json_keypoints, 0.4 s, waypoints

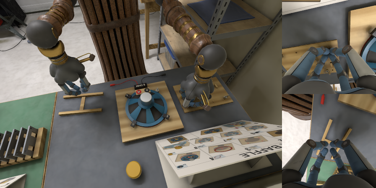R 382 -313 103, 0 0 -100, 76 -64 0, 17, tips 0 -18 179, 18 0 179, 0 18 178, -18 0 179. L 628 157 29, 1 0 -100, 42 -91 0, 13, tips 0 15 176, 12 1 177, 0 -17 177, -11 0 177. Base. Camera 860 -174 621, -53 18 -83, 39 92 -4
{"right": {"points": [381.4, -312.6, 222.9, 367.7, -300.8, 102.9, 395.6, -324.4, 103.0], "thumb": [0.0, -18.1, 178.9], "index": [18.3, 0.0, 178.6], "middle": [-0.2, 18.0, 178.4], "ring": [-17.6, 0.1, 178.5]}, "left": {"points": [627.2, 157.0, 149.4, 634.8, 141.8, 29.4, 620.9, 171.8, 29.3], "thumb": [0.0, 15.1, 176.1], "index": [11.5, 0.8, 176.9], "middle": [-0.1, -17.5, 176.6], "ring": [-11.2, 0.3, 176.7]}, "base": [0.0, 0.0, 0.000]}

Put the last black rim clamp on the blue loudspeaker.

{"right": {"points": [381.6, -312.5, 222.9, 367.8, -300.8, 102.9, 395.8, -324.4, 103.0], "thumb": [0.0, -17.9, 178.9], "index": [18.4, 0.1, 178.5], "middle": [-0.3, 18.4, 178.6], "ring": [-18.0, 0.2, 178.7]}, "left": {"points": [616.0, 147.2, 172.9, 620.8, 138.0, 52.9, 612.0, 156.0, 52.9], "thumb": [0.0, 12.3, 174.3], "index": [2.5, -0.3, 171.4], "middle": [0.0, -9.2, 172.0], "ring": [-2.2, 0.0, 171.3]}, "base": [0.1, 0.1, 0.000]}
